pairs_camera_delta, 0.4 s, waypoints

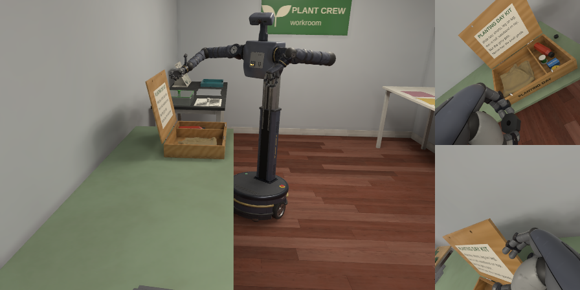R -296 -511 2573, 18 56 -81, -98 14 -12, 48, tips 15 15 125, 24 78 125, 6 78 125, -10 40 66, -21 39 59. L 344 -386 2217, -2 94 33, 100 -1 7, 26, tips 15 -26 124, 22 -66 125, 6 -66 125, -10 -43 56, -22 -42 51. Base. Camera 1588, 2 -94 -33

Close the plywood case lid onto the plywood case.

R: position x=-71 y=-6 z=+4 rotation rx=-15.2 ry=+7.5 rz=-5.4 grip=-1 thumb thumb_x=+0 thumb_y=+1 thumb_z=+0 index index_x=+0 index_y=+0 index_z=+0 middle middle_x=+0 middle_y=+0 middle_z=+0 ring ring_x=+0 ring_y=+0 ring_z=+0 little little_x=+0 little_y=+0 little_z=+0 | L: position x=+0 y=+0 z=+0 grip=-15 thumb thumb_x=+0 thumb_y=-20 thumb_z=-6 index index_x=-1 index_y=+8 index_z=-2 middle middle_x=+0 middle_y=+12 middle_z=-5 ring ring_x=+0 ring_y=+0 ring_z=+0 little little_x=+1 little_y=+1 little_z=+1 | base forward=+0 left=+0 turn_left=+0.0
